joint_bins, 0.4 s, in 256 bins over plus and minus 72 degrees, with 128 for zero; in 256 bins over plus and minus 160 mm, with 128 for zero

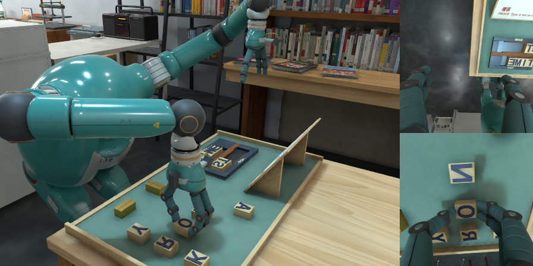R joints 137 71 -93 88 106 -87 47, 597 -235 781, 0 -1 -100, 100 -5 0, 35, tips 0 -27 145, 12 25 146, -12 25 147. L joints 160 94 -89 98 -63 115 -48, 464 340 974, 0 0 -100, 0 -100 0, 126, tips 0 75 145, 12 -74 147, -12 -74 147. Torso joints 228. Base. Camera 953 -725 1242, -51 77 -39, 83 56 1

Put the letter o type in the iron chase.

135 125 128 127 132 123 131 40 128 129 128 128 127 128 128 127 128 128 128 128 128 128 128 128 255 128 128 128 128 128 128 128 128 128 128 128 128 128
